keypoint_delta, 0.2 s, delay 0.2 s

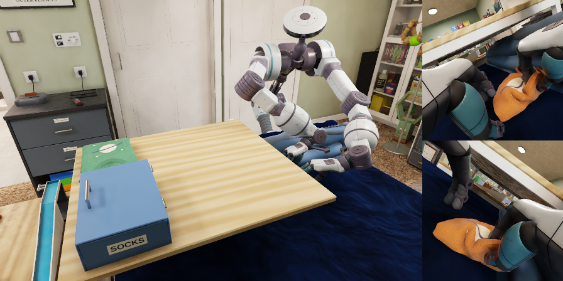R 355 757 1102, -44 87 -21, -77 -49 -40, 8, tips 21 41 154, 30 69 156, 6 69 155. L 424 738 989, -44 89 12, 90 43 12, 56, tips 21 -20 153, 30 -96 154, 6 -96 155. Base. Camera 1407, -1 46 89, 100 2 0

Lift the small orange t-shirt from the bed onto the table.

R502501501494496497506504503t501513497i499489497m500493498 L500500500504502500496498499t500500500i500500500m500500500 B500500500
